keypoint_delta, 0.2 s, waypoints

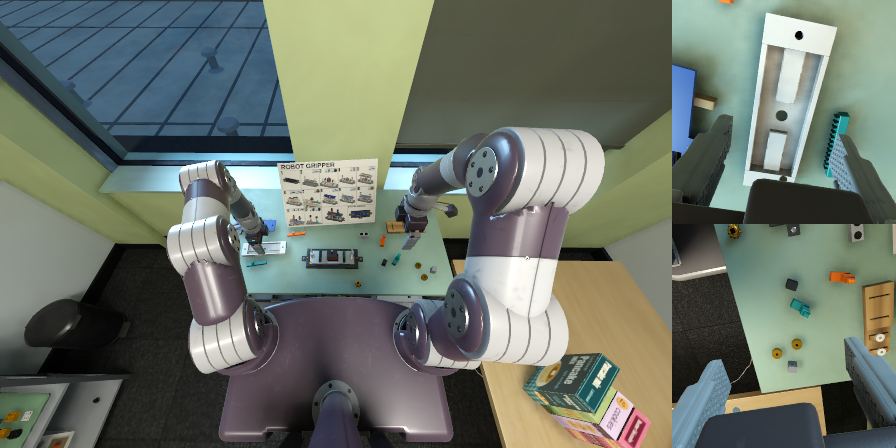R 212 600 351, 0 100 0, 0 0 100, 94. L -310 839 438, 0 100 0, 6 0 -100, 80. Base. Head 0 58. Camera 915, 0 85 53, 100 0 0

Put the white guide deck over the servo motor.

R500500500500500495500500504 L493524501 B500500500
